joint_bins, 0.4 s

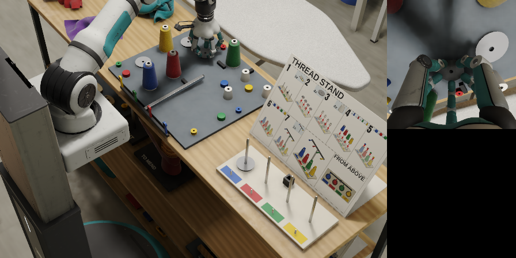R joints -20 62 67 0 51 12, 691 226 872, 0 0 -100, 99 14 0, 42, tips 0 -27 146, 27 -9 146, 17 24 145, -18 25 146, -28 -9 146. Torso joints 751. Base. Camera -341 -1071 2259, 41 54 -74, 80 -60 0

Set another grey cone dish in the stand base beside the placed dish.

131 110 145 128 129 125 44 128 130 126 125 129 126 125 125 126 131 125 126 131 129 126 128 128 128 128
